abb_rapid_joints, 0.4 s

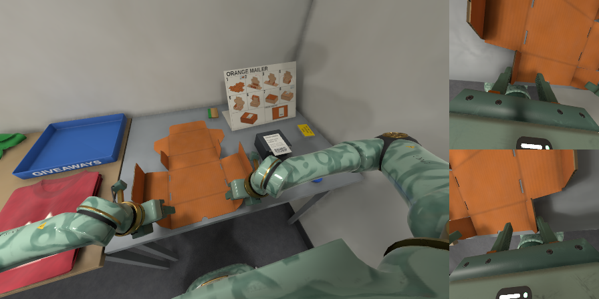R joints 66 49 -90 139 67 -89 121, 345 -117 68, 29 27 -92, 0 -96 -28, 51. L joints 61 51 -85 139 67 -88 117, 347 122 68, 29 -28 -92, 0 -96 29, 50. Torso joints 315. Base. Head -16 49. Camera 150 -21 548, 63 -18 -76, -27 -96 0
T_ROB_R: MoveAbsJ [66.2,49.5,-90.3,139.5,66.6,-88.6,121.2], vmax, fine, tool0;
T_ROB_R: g_MoveTo 50.6;
T_ROB_L: MoveAbsJ [61.4,51.2,-85.1,139.5,66.7,-88.2,117.2], vmax, fine, tool0;
T_ROB_L: g_MoveTo 50.3;
Set_torso [315.1];
Set_base [0.0,0.0,0.0];
Set_head [-15.6,49.1];

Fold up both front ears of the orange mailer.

T_ROB_R: MoveAbsJ [68.5,46.3,-87.7,129.5,82.6,-75.5,105.4], vmax, fine, tool0;
T_ROB_R: g_MoveTo 50.4;
T_ROB_L: MoveAbsJ [64.3,47.8,-82.9,129.5,83.3,-76.7,102.5], vmax, fine, tool0;
T_ROB_L: g_MoveTo 49.8;
